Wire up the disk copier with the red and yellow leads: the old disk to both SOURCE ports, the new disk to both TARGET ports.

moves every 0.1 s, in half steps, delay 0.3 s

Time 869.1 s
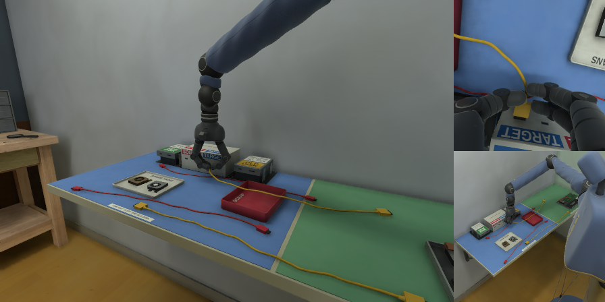C515 R484574450499600504405498531003t500484659i515504659m485513660e550442373

hold
hold
R500496502
R501496502
R503496505
R502496507
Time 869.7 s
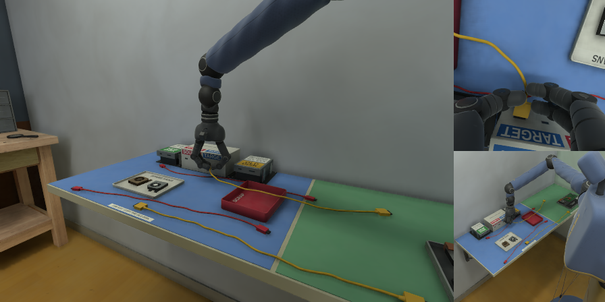C515 R484574451499600505405498531002t500484659i515504659m485513660e550443373

R502496507
R504498509
R506498510
R504496509
R502496507
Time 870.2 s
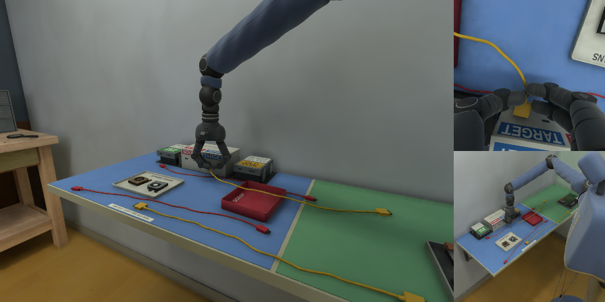C515 R485574451499600504405498531002t500484659i515504659m485513660e550443373

hold
hold
R502496507
R502496509
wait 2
R501496504t500503499i500501500m500497499
R498496500t500498500i500509501m500502499
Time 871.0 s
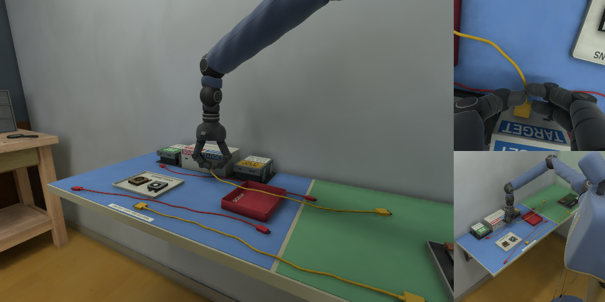C515 R485574452500600504405498531002t500484659i515504659m485514660e550443374

Rt500493500i500516500m500508499
R498498500t500491501i500516500m500510500
Rt500490501i500513500
R499496498t500491502
Rt500492502
R499496498
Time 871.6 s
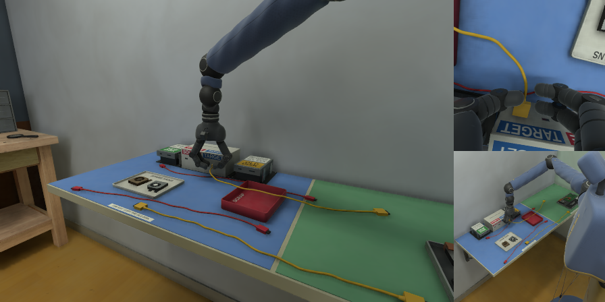C515 R485574452499600505405498531018t500479658i515519659m485521660e550443374

Rt500500499
Rt500503499
R497496497
Rt500503500
R497494495500498500500t500497500i500505500m500505500
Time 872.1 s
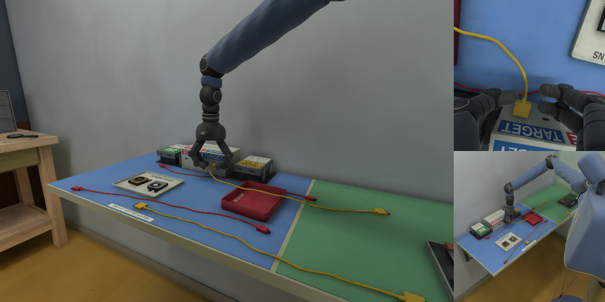C515 R485574452499600505405498531030t500471659i515524660m485524660e550443374

R488480483500490500500t500490500i500511500m500511499
R477462467500480500500e509480488
R463446458500464500500i500506500m500506500
R455440460499452498500
R450452477499446498500
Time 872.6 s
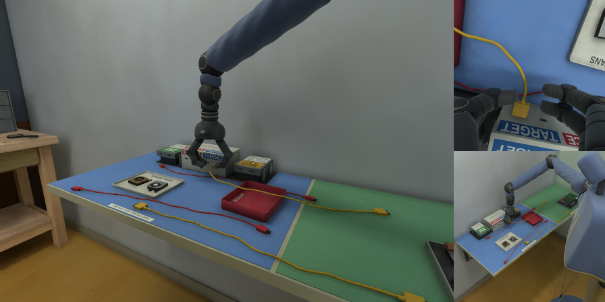C515 R483572450499600505403498526040t500468659i515531660m485530660e550442373

R447470499498446500500
R447484515496444499500e471486540
R449490524497444497500e460484552
R449492530499444498500e458486551
R449494530500444498500
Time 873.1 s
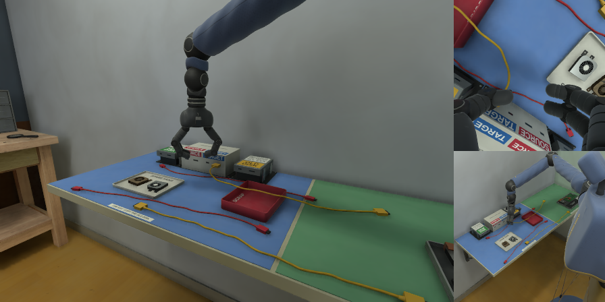C515 R472561444498600504402499482048t500464659i515534660m485534660e550436374

R449496530500444498500
R448496532500444498500
R448496534500444498500
R448496532500446498500
R448496532500446498500e454488542
